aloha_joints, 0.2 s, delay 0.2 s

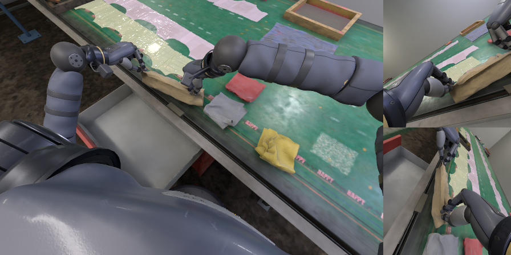R joints 87 8 -92 99 65 -57 38, 452 157 931, 0 0 -100, 51 86 0, 0, tips 14 36 125, 24 46 124, 7 49 126, -10 43 56, -22 42 51. L joints -6 36 30 125 -117 71 173, 469 366 945, 36 -19 -91, -90 20 -39, 0, tips 15 -39 125, 26 -48 125, 5 -48 126, -10 -43 56, -22 -41 51. Torso joints 655. Base. Head 22 62. Camera 110 24 1347, 43 18 -88, 38 -93 0
[-0.105, 0.635, 0.528, 2.189, -2.050, 1.231, 3.012, 0.00, 0.015, -0.039, 0.125, 0.026, -0.048, 0.125, 0.005, -0.048, 0.126, -0.010, -0.043, 0.056, -0.022, -0.041, 0.051, 1.522, 0.138, -1.608, 1.729, 1.133, -1.003, 0.671, 0.00, 0.014, 0.036, 0.125, 0.024, 0.046, 0.124, 0.007, 0.049, 0.126, -0.010, 0.043, 0.056, -0.022, 0.042, 0.051, 0.655, 0.000, 0.000, 0.000, 0.386, 1.083]

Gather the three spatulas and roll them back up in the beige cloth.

[0.170, 0.520, 0.459, 2.101, -2.195, 1.570, 3.006, 0.00, 0.017, -0.063, 0.115, 0.020, -0.037, 0.120, 0.005, -0.037, 0.119, -0.010, -0.043, 0.056, -0.021, -0.041, 0.051, 1.525, 0.142, -1.615, 1.707, 1.121, -0.999, 0.661, 0.00, 0.017, 0.060, 0.116, 0.020, 0.037, 0.120, 0.005, 0.037, 0.119, -0.010, 0.043, 0.056, -0.021, 0.041, 0.051, 0.655, 0.000, 0.000, 0.000, 0.387, 1.083]
